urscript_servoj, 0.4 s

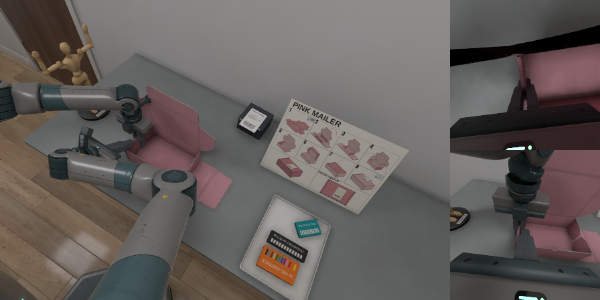R joints 57 -12 -107 86 7 -97 108, 565 197 116, 80 -2 -60, -3 -100 0, 0. L joints 53 31 -74 81 59 -81 46, 627 216 25, 0 0 -100, -2 -100 0, 8. Torso joints 826. Base. Camera 239 -290 918, 51 19 -84, 48 -87 10
servoj([0.9943, -0.2010, -1.8591, 1.4947, 0.1210, -1.6912, 1.8869]) # right
rq_move(255) # right
servoj([0.9187, 0.5492, -1.2832, 1.4103, 1.0363, -1.4093, 0.8029]) # left
rq_move(239) # left
set_torso([0.826])
set_base([0.000, 0.000, 0.0000])

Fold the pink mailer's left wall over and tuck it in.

servoj([0.9491, -0.2512, -1.8875, 1.3518, 0.0777, -1.6158, 1.8974]) # right
servoj([0.9093, 0.5418, -1.2842, 1.3853, 1.0347, -1.3905, 0.7878]) # left
rq_move(245) # left
set_base([0.000, 0.000, 0.0001])
